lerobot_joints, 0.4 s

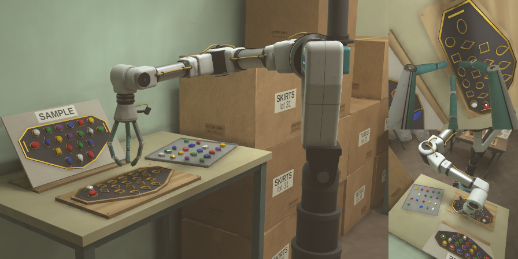R joints 82 43 -89 96 82 -85 -46, 621 -219 63, 1 0 -100, -17 99 0, 33, tips 0 -23 199, 20 11 199, -20 11 200. Torso joints 386. Base. Camera 156 1377 569, 14 -96 -23, -99 -15 0
{"j1.pos": 82.4, "j2.pos": 43.1, "j3.pos": -89.3, "j4.pos": 96.3, "j5.pos": 82.5, "j6.pos": -85.1, "j7.pos": -46.4, "grip.pos": 19, "thumb_x.pos": 0.0, "thumb_y.pos": -22.5, "thumb_z.pos": 199.3, "index_x.pos": 19.9, "index_y.pos": 11.2, "index_z.pos": 199.4, "middle_x.pos": -20.0, "middle_y.pos": 11.4, "middle_z.pos": 199.5, "t1.pos": 386.0, "forward.pos": 0.0, "left.pos": 0.0, "turn_left.pos": 0.0}

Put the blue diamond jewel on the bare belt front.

{"j1.pos": 82.0, "j2.pos": 60.2, "j3.pos": -89.5, "j4.pos": 103.2, "j5.pos": 83.5, "j6.pos": -83.8, "j7.pos": -62.9, "grip.pos": 19, "thumb_x.pos": 0.0, "thumb_y.pos": -22.6, "thumb_z.pos": 199.3, "index_x.pos": 20.0, "index_y.pos": 11.3, "index_z.pos": 199.3, "middle_x.pos": -20.3, "middle_y.pos": 11.4, "middle_z.pos": 199.6, "t1.pos": 385.4, "forward.pos": 0.0, "left.pos": 0.0, "turn_left.pos": 0.0}
